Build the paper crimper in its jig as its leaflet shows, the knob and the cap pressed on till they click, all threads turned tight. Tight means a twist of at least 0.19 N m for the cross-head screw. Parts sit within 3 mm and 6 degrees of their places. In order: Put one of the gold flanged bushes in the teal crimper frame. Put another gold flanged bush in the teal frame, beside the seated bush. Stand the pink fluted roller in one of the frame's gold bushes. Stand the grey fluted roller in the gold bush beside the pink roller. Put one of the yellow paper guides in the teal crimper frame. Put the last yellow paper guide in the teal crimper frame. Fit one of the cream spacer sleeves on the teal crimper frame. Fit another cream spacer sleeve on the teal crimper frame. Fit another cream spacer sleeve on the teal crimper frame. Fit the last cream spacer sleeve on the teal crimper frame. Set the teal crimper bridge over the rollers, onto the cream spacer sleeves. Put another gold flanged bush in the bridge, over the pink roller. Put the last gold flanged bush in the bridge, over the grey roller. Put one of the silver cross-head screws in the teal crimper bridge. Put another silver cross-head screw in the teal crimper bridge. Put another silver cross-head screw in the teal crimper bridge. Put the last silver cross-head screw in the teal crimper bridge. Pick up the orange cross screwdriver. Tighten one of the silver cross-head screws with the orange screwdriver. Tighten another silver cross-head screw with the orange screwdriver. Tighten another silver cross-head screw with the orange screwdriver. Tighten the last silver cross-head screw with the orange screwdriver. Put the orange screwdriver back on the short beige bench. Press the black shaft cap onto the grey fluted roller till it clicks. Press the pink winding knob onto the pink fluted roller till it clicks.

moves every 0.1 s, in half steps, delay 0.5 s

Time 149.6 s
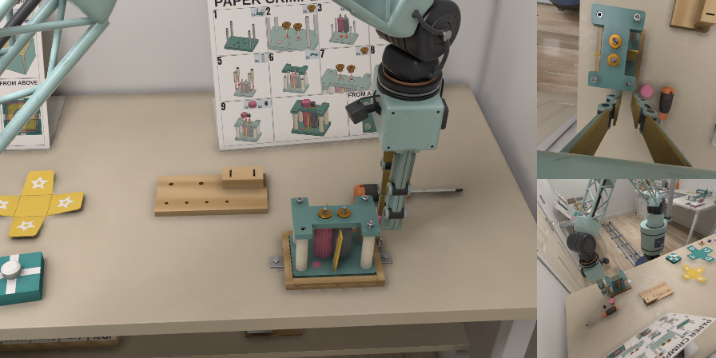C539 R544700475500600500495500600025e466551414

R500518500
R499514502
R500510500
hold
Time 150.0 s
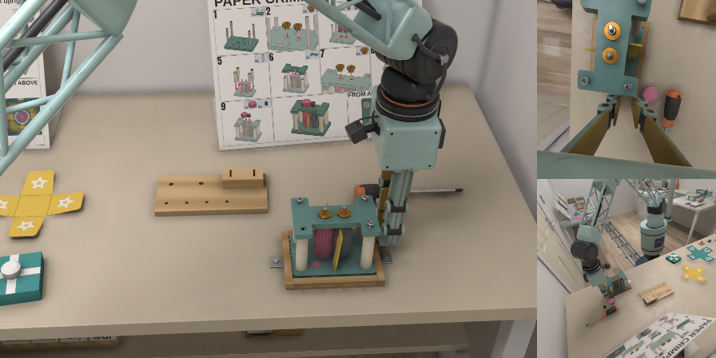C539 R544708475499600500495500600025e469555416

hold
R498500499500500500490
hold
hold
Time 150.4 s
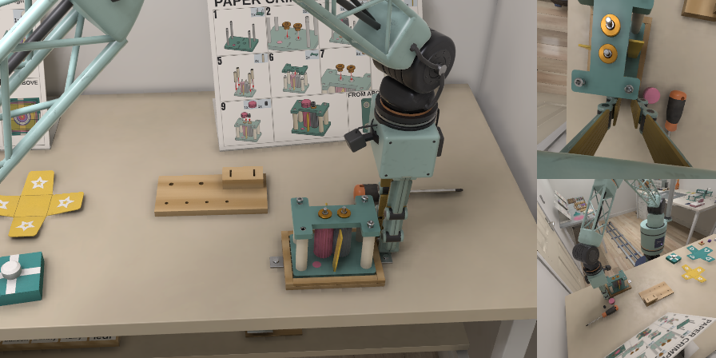C539 R544711475500600500495500600024e470556416

hold
hold
hold
R509500501498500499496
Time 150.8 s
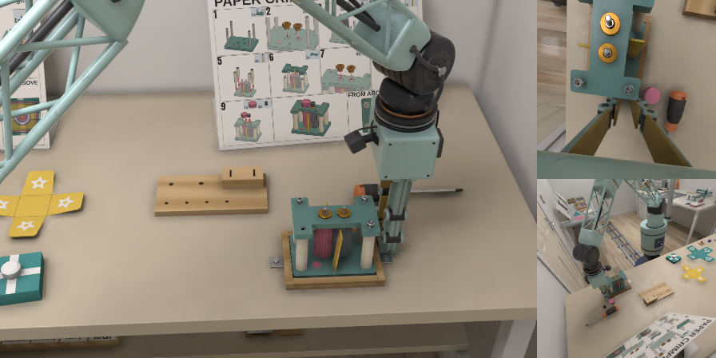C539 R544711475500600500495500600022e470556416

R516500500
R527502502500502500500
R534500502500506500500
R537500501501524498500
R533500499501544498500
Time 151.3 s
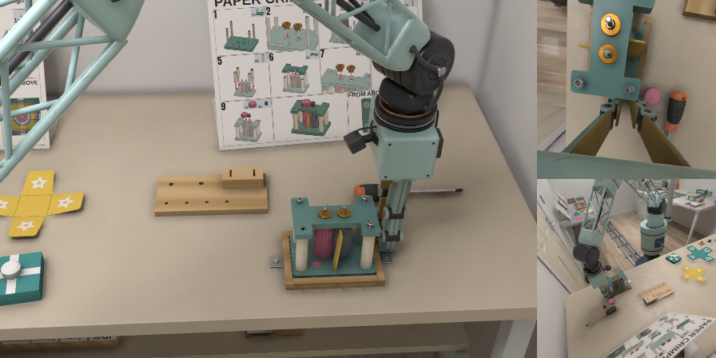C539 R545711475500600500495500600017e470557416

R526502499501558498500
R520502498501562498500
R517500499499564497500
R515500498500564500500
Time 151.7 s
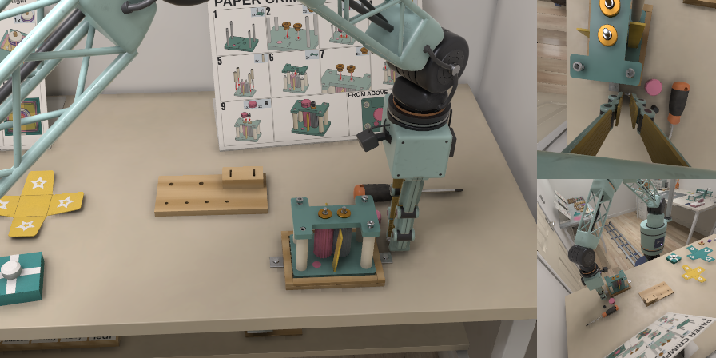C539 R551711475499600499502501600017e473561416

R514500497500564500500
R512500496500564500500
R514500497501564498500
R514500497500564500500
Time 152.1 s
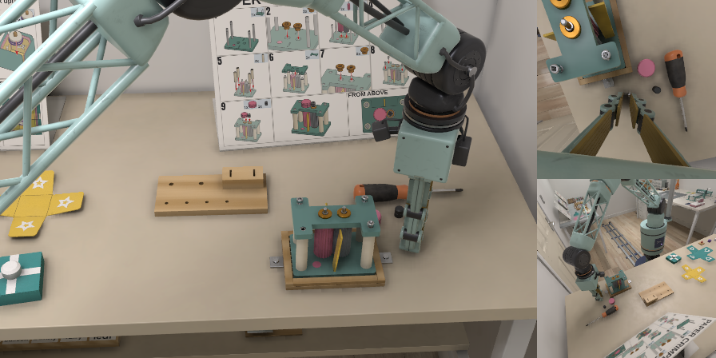C539 R556711474500600500544500590017e475563416

R514500497500564500500
R511502497498562499500
R508502498498550499500
R507500500500536500510
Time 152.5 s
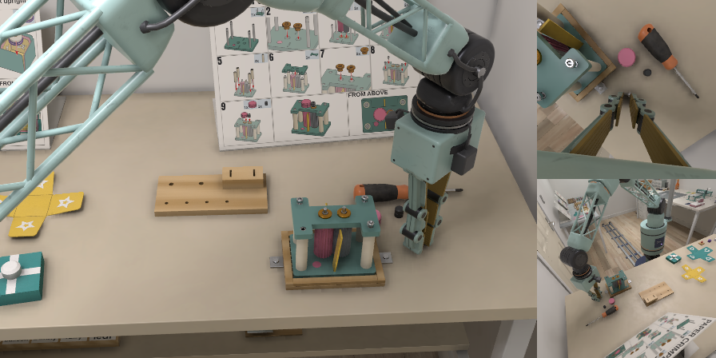C539 R558711474500600500579500561017e477564415

R505500499500520500507
hold
hold
hold
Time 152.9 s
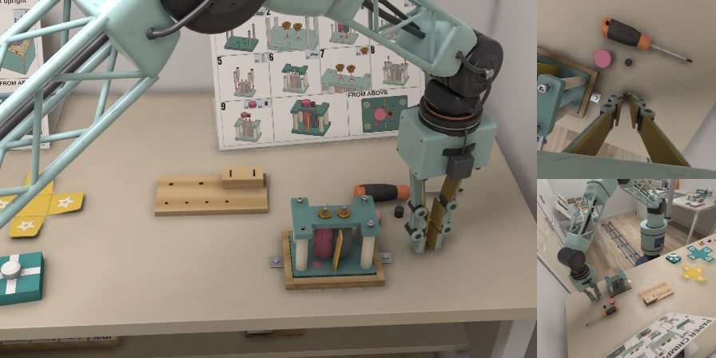C539 R561711473500600500598500522017e478566415

hold
hold
hold
R500482500
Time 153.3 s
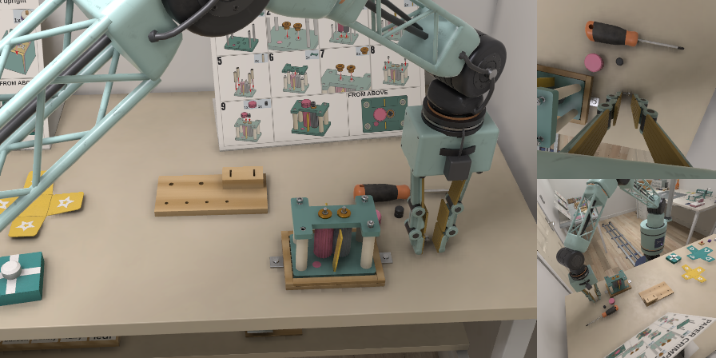C539 R561711473500600500599500513024e479566415

R500464500500496500495
R501450503501478498500
R504456505500458500500
R504468505499444502500
R506478506499440502500
R506488506500438500500
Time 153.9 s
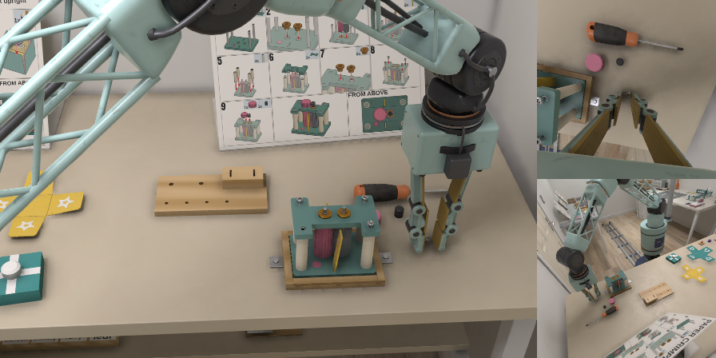C539 R561708473500600500599500514024e478564414

R506492506500438500500
R504494505500438500500
R506496506500438500500
R506494506500438500500
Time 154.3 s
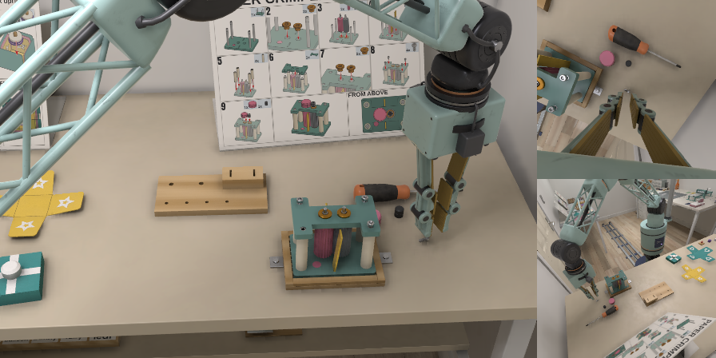C539 R562701474500600500588500548019e476562413

R506496506500438500500
R504496505500438500500
R505494503500440500500
R505496503500450500500
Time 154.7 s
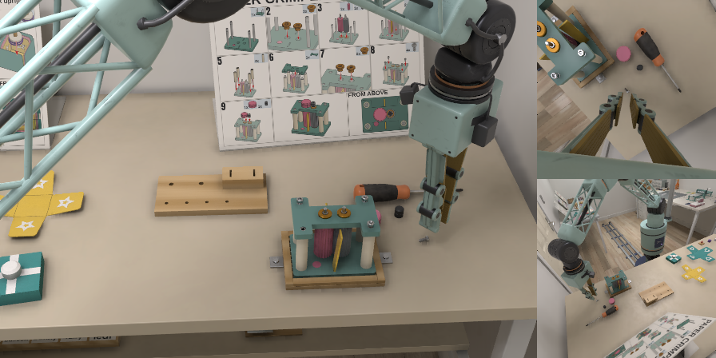C539 R563699475500600500558500582019e477563414

R503498502500464500500
R501500503500480500500
hold
hold
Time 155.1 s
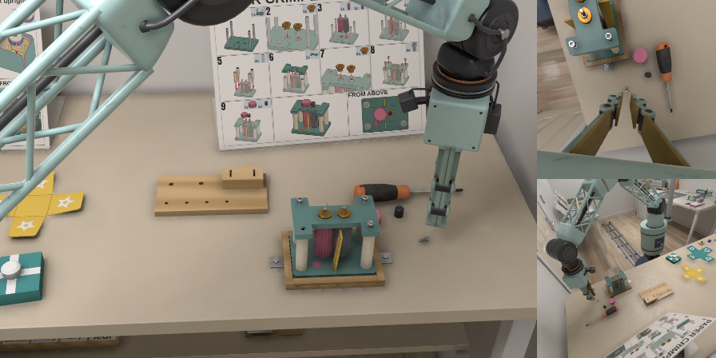C539 R564698476500600500517500599019e477563414

hold
R503512499500506500500
R503528499500508500500
R501548498500510500500
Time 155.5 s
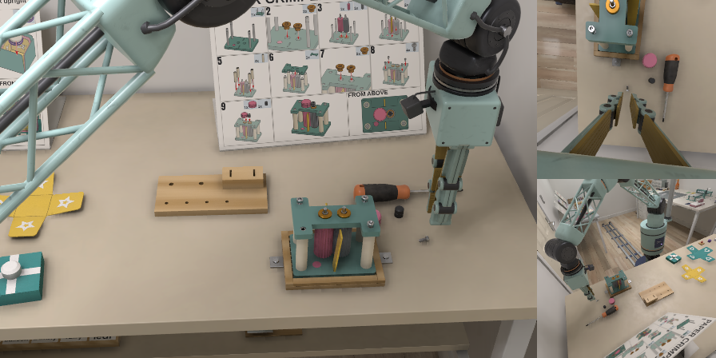C539 R564698477500600500499500600019e477564414

R498556499500508500500
R500550500
R502536501501502498500
R500522500
R498514499
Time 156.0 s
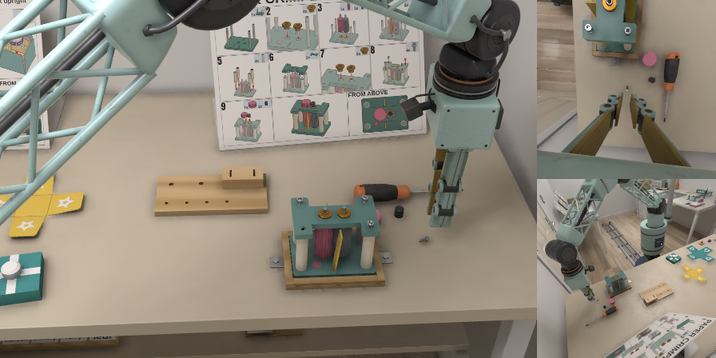C539 R565701476500600499503501600019e478567415

hold
hold
R500504500
R500504500500500500490
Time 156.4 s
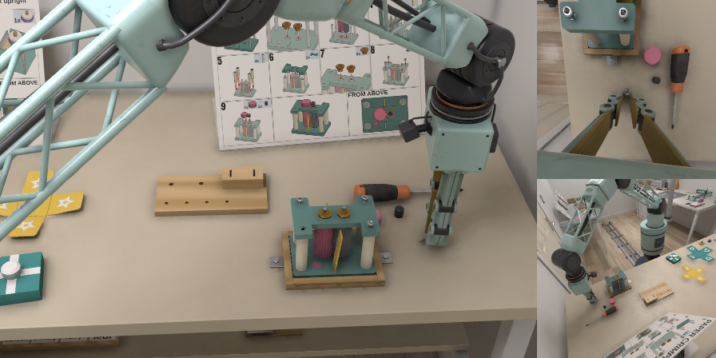C539 R565711476500600499507501600019e480570416

R500504500500500500490
R500504500500500500490
hold
R500502500500500500489
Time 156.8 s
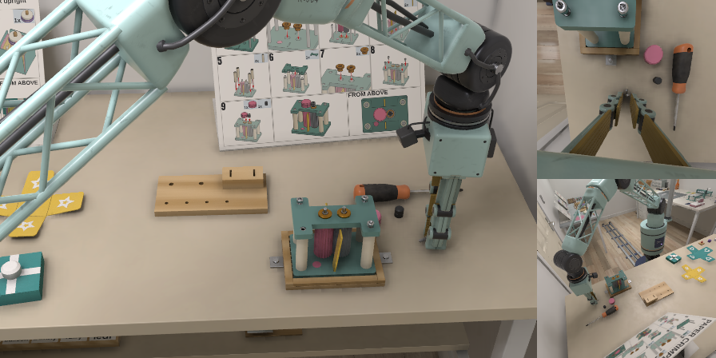C539 R565711476500600500507500600019e480570416

hold
hold
hold
R500498500
R500480500
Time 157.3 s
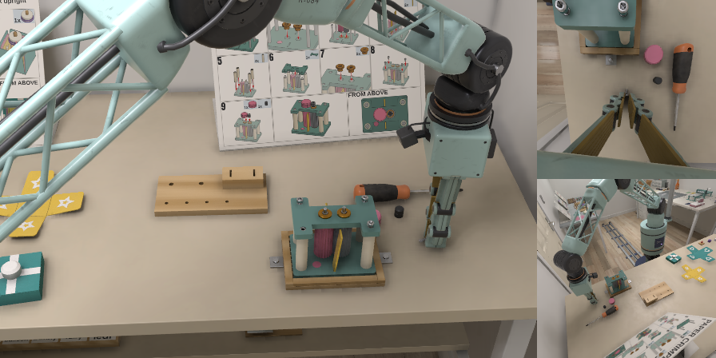C539 R565712476500600500507500600010e480570416

R500458500
R500442500
R500448500
R500468500
hold
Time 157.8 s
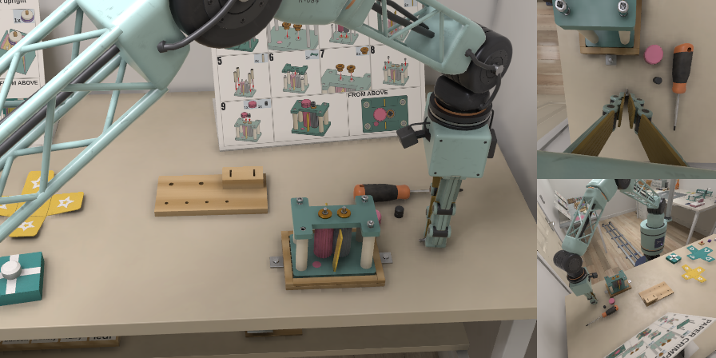C539 R565711476500600500507500600009e480570416

R500502500499500502500
hold
hold
R488484497500500493500
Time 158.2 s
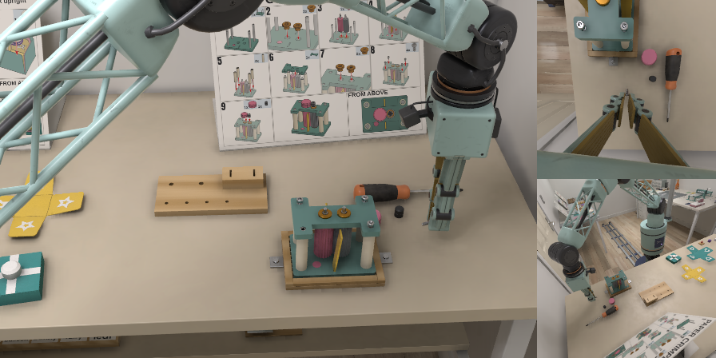C539 R565700476501600500507500600009e478565414

R475464492500500484500
R459440487499500474500
R453430486498500468500
R445428483494500466500
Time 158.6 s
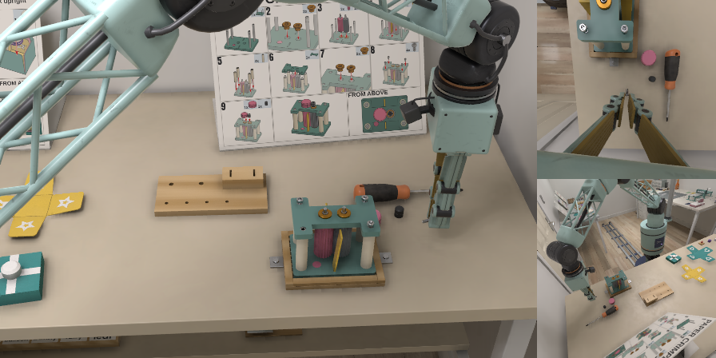C539 R565701476500600500507500600009e478565415

R441426481492502463500
R440434480492502463500
R443448482493502465500
R449468484493502468500
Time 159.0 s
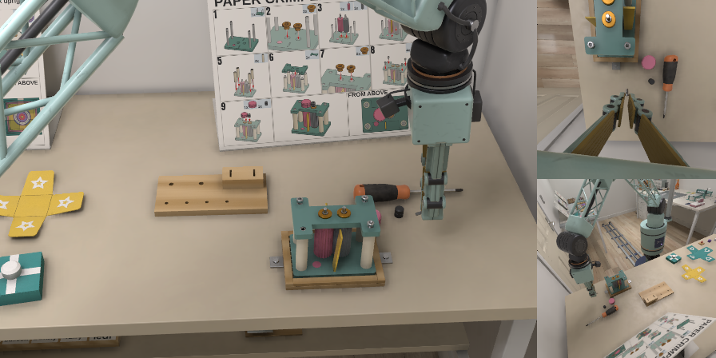C539 R558691474515599501507498600009e465547411

R454484487494502471500
R456490488495500474500
R458494489495502474500
R457496486495502474500
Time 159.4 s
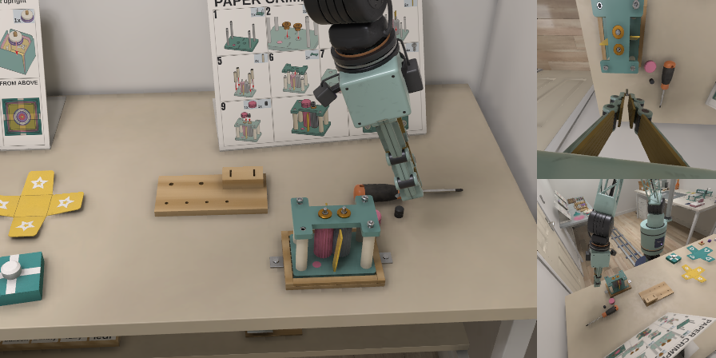C539 R546678470541591499507499600009e444528408

R456496488496502472500
R453496486497502470500
R446496484494502466500
R440498480495502462500
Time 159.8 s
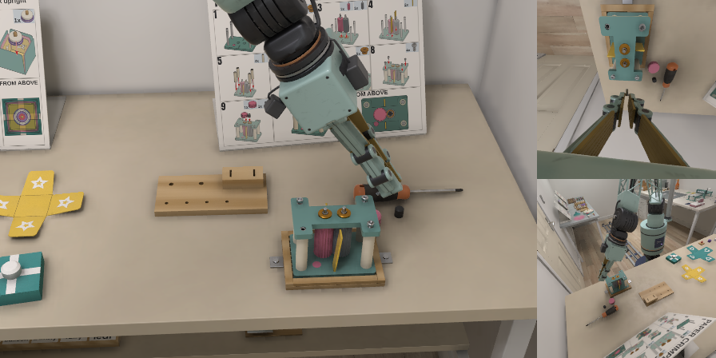C539 R537675467558582497507499600009e433522409

R430498477493504454500
R419496475493504445500
R420506478493504445500
R426522479494504448500
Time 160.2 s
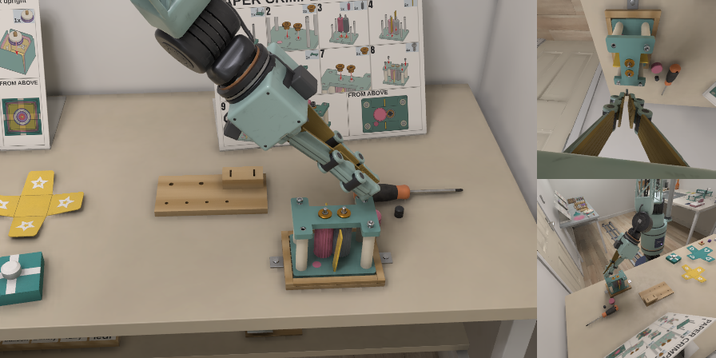C539 R527674464573568496507499600009e424520414

R447536483493506461500
R473544491496506476500
R496538495
R502522497
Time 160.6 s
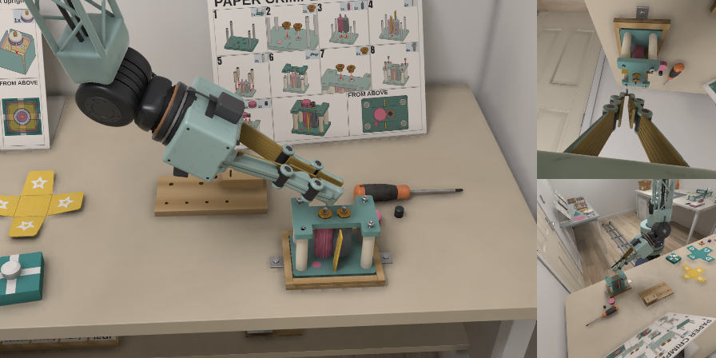C539 R511674460591541495506499600009e416528429

hold
hold
hold
hold
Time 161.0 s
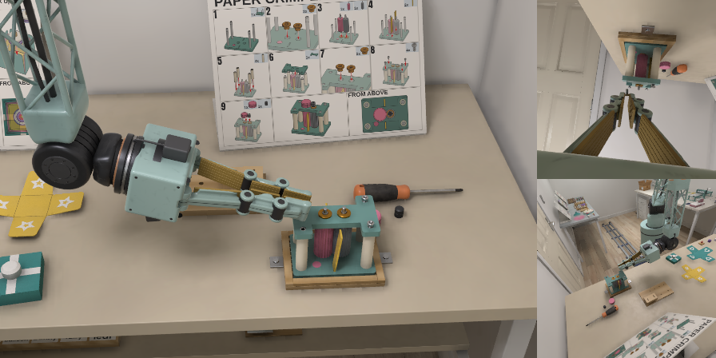C539 R504682458597524493508499600009e415545448

R501506503
R501512503
R501516503
R500514500
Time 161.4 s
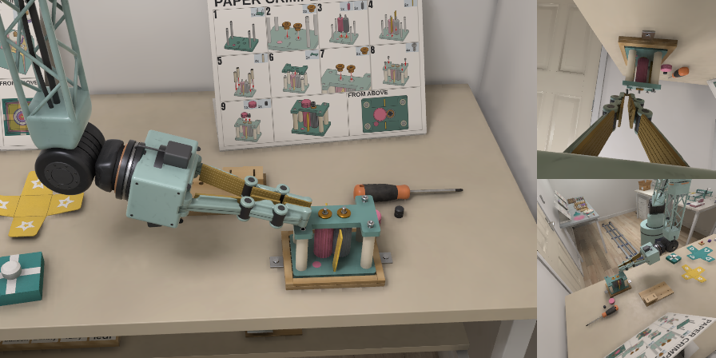C539 R504682457597524492508500600009e415545448

R500510500
hold
R500502500
hold
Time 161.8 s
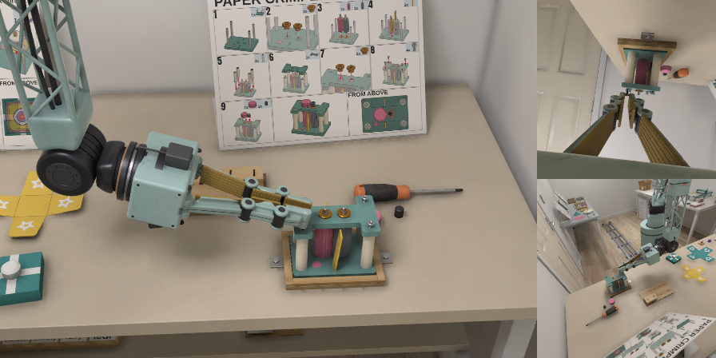C539 R504684458597524492508500600009e416547450

R500500500500500500510
hold
hold
hold
hold
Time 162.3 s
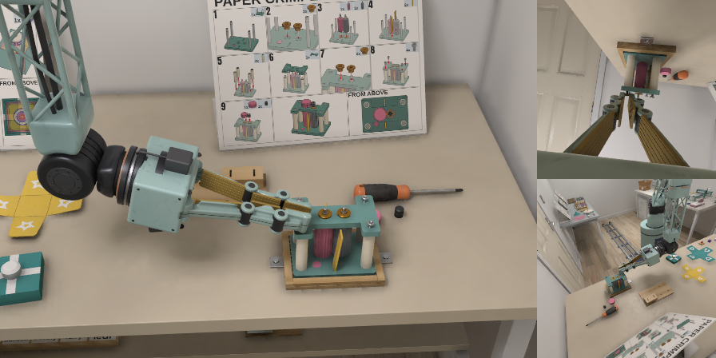C539 R504685458597524492508500600009e416548450

hold
hold
hold
hold
R500482500
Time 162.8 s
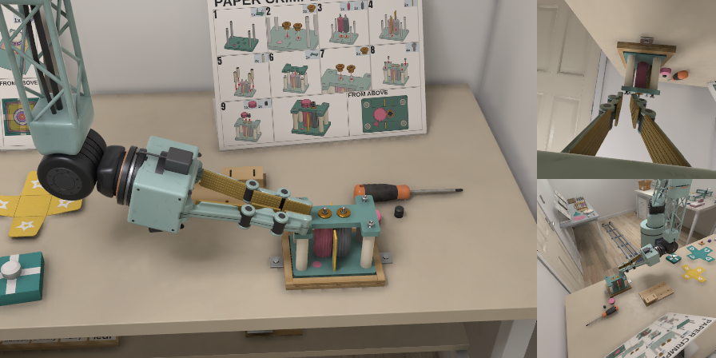C539 R504685458597524492508500600019e416548450

R502462501499502502525
R508450507502518513500
R516454516504538524500
R520468526508550530500
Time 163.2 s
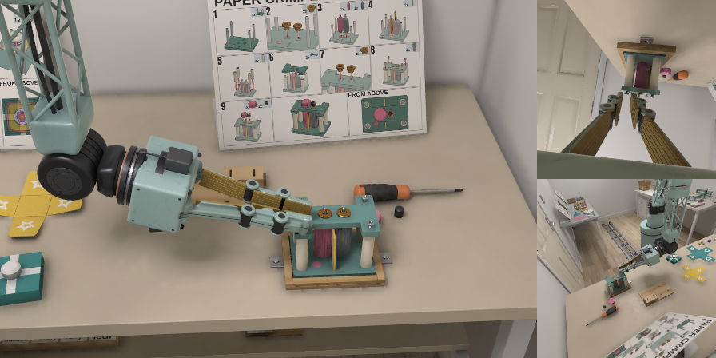C539 R504685458597524492508500600019e416548450

R519486530511552532500
R520498528514552532500
R522502529517552531500
R523502528522552529500
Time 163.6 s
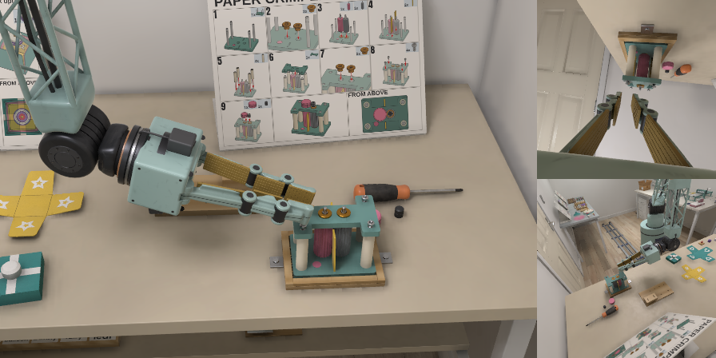C539 R506677459593531481520500598040e413539443

R523502528526554527500
R523500528528556524500
R525504529529556522500
R525502529531556518500
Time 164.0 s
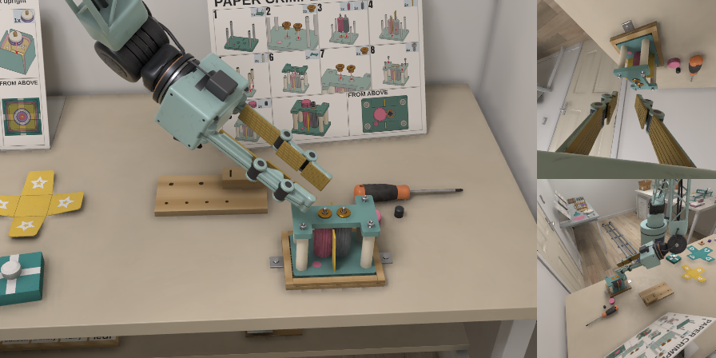C539 R510675465571552453555501583045e417538440

R526502527533556515500
R526504527535558512500
R524504526536558510500
R526504527538558506500
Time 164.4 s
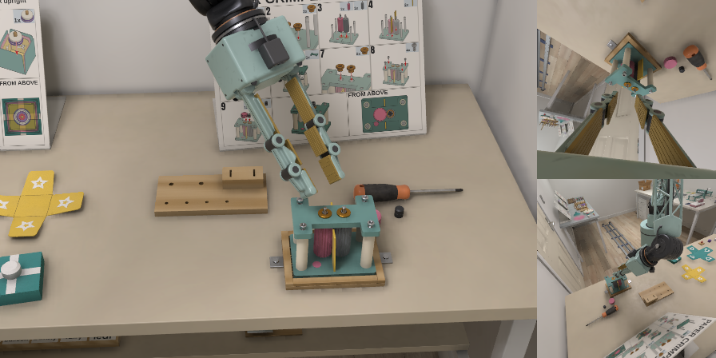C539 R514675472538572442583500555045e431545440

R526506527538556502500
R524508526539558498500
R525510529538558495500
R526510527538558490500
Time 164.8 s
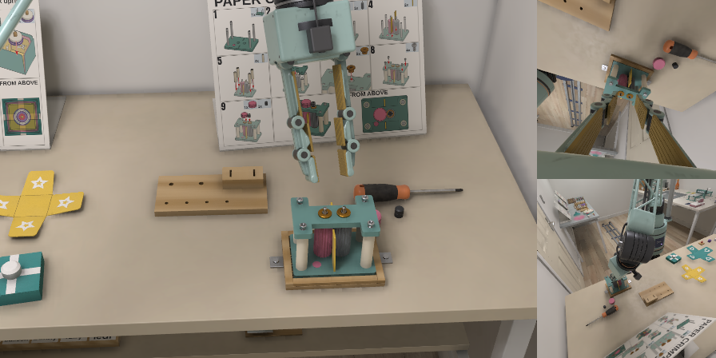C539 R519675478509587452598500518045e445551436

R526512527538558488500
R524514526535558484500
R524520526535558481500
R524526526533558476500
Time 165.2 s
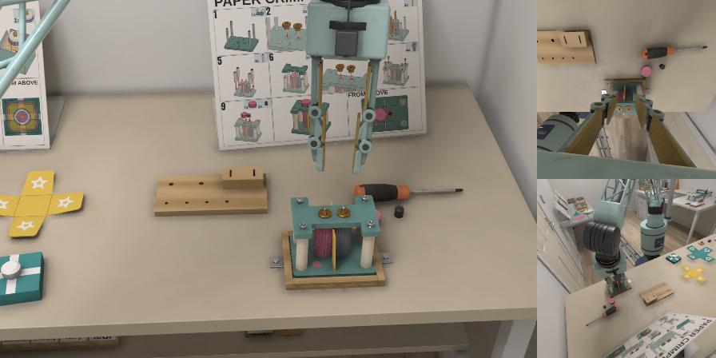C539 R524677485495597475598499478045e453550427

R524532526528558473500
R521534524524554472500
R518534520519550472500
R516528516516544473500
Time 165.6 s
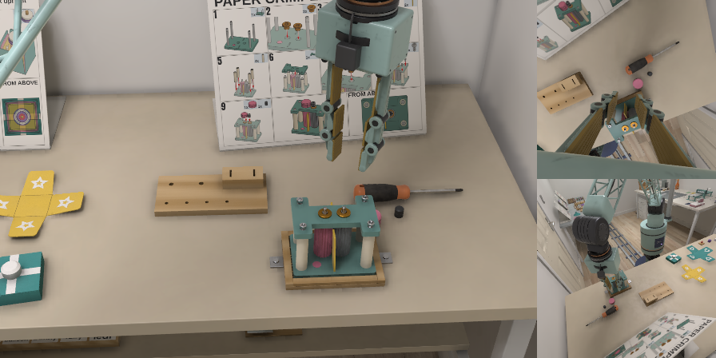C539 R529679492500600499581500441045e453543419

R513526517513538475500
R512526514509532477500
R511524513505530480500
R510522511503528479500
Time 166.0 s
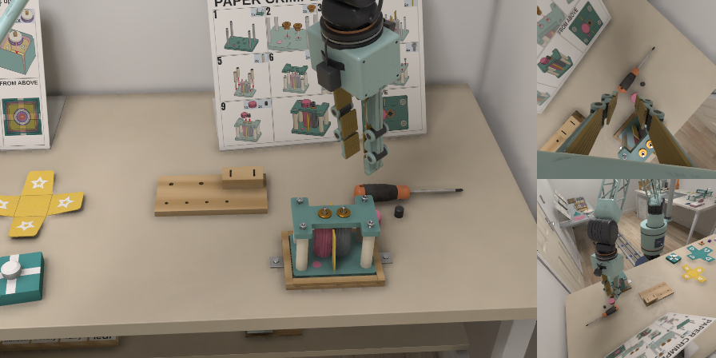C539 R534686497520597512552500415045e448538418

R509524512502528480500
R508524510501524482500
R508524507501520487500
R502518501501512491500
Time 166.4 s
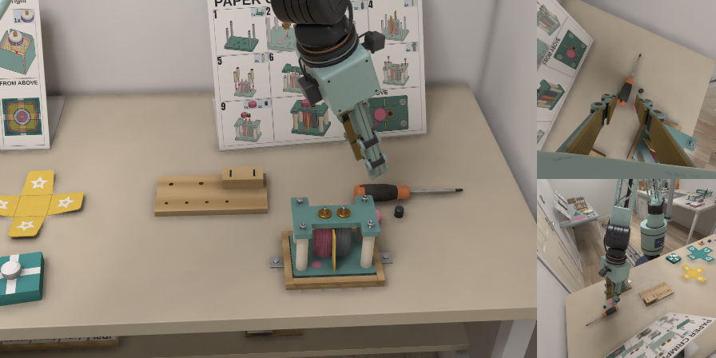C539 R538690501536592512530501405045e445539422

hold
R499504497
hold
hold
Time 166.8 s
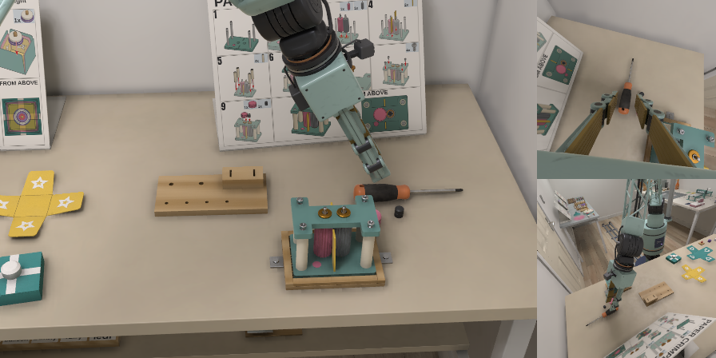C539 R540694504547588507514500401045e443543429

hold
R498520499
R496540500
R497554501
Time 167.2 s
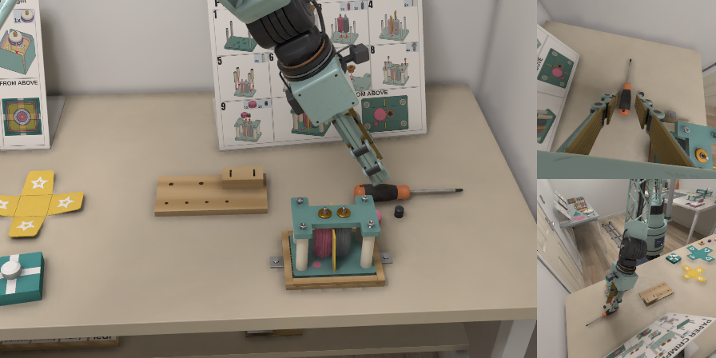C539 R540696504549587506512500401045e442544430

R498550499499500497500
R500542500
R498536499
R500518500
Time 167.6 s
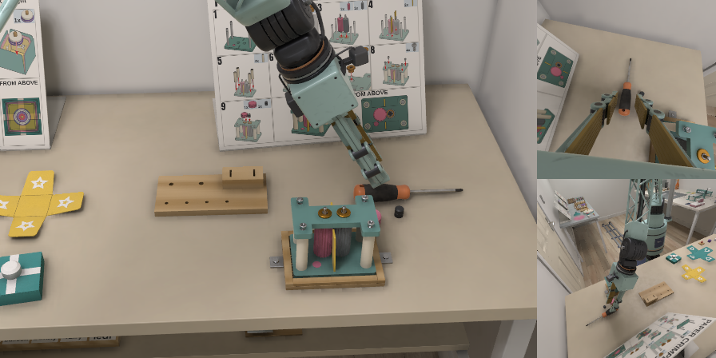C539 R539699504549587506512500401045e443546431

hold
hold
R500500500502500501480
hold
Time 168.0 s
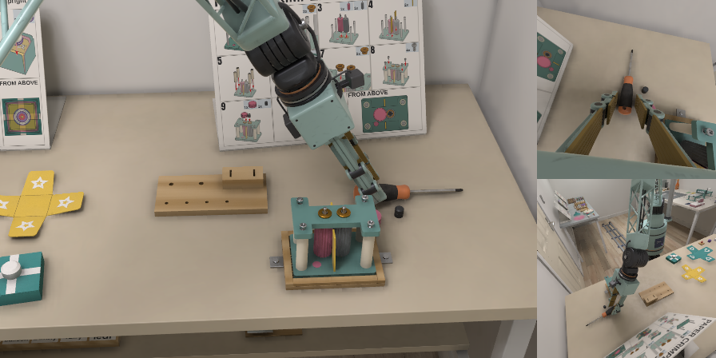C539 R539709504550586505512499401045e445551435

hold
hold
hold
hold
R500482500
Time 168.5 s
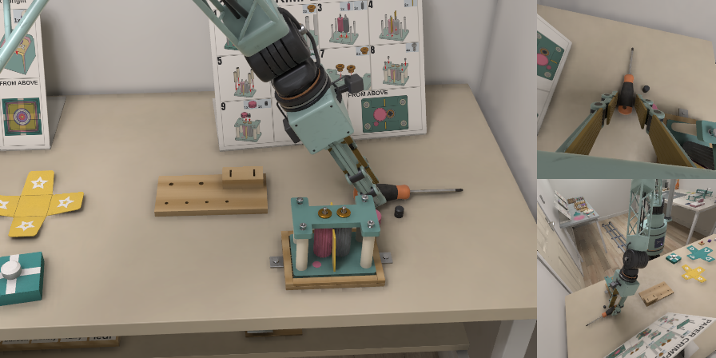C539 R539709503550586506512500401040e446551435

R500460500500498500500
R497440498498492503500
R496436495498482508500
R498446492497476512500
R499458490498472515500
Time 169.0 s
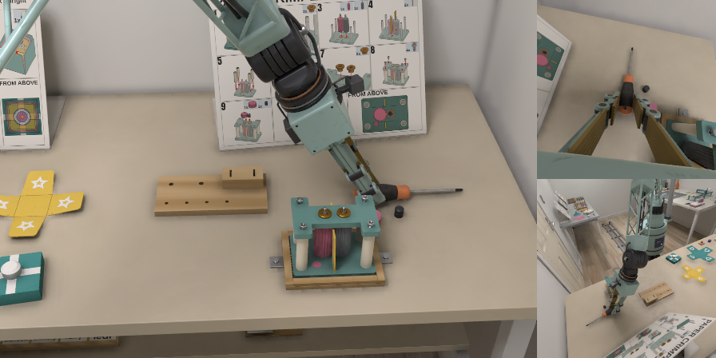C539 R539709504550586506512500401033e445550435

R499472490496472514500
R497476489496470514500
R496478488496470514500
R497478489495468516500
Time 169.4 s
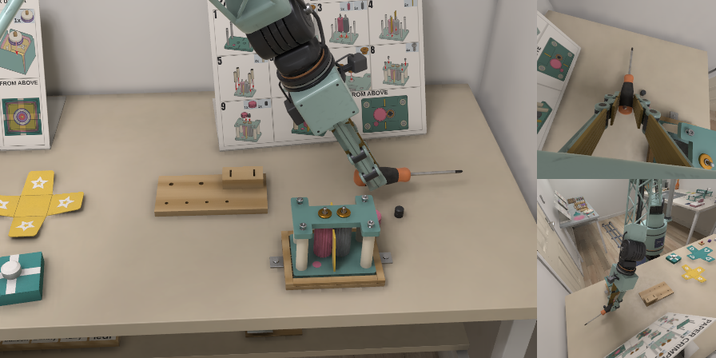C539 R538696503546588510522499402033e443542428

R496474488492464516500
R496472488490460517500
R494472487487454518500
R494468483484448519500
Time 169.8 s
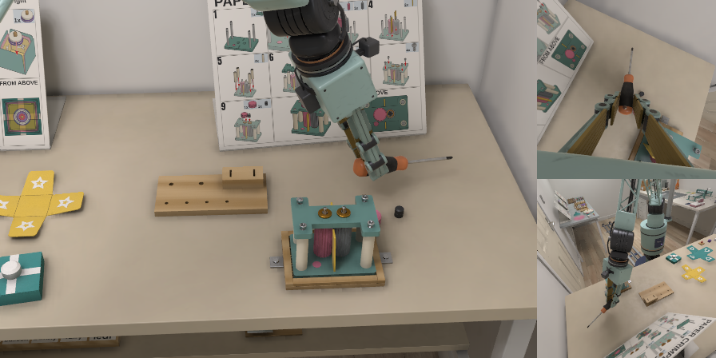C539 R538691501535593515542499409033e446538421

R495464481482444519500
R493460480480442518500
R494462478476440516500
R493462477474440512500
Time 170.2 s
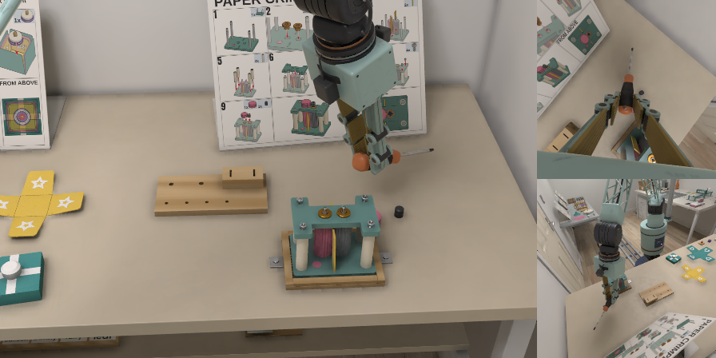C539 R537686498520597516565499424032e449538417

R494462478472440509500
R493460480469440505500
R494462478468440502500
R493464477468440499500
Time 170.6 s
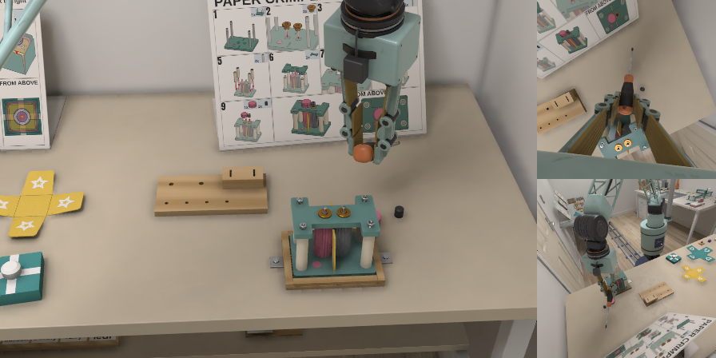C539 R535677494504600507590500457032e454542417

R494460478468440495500
R494460478470440491500
R494458478469438489500
R494458478472438485500
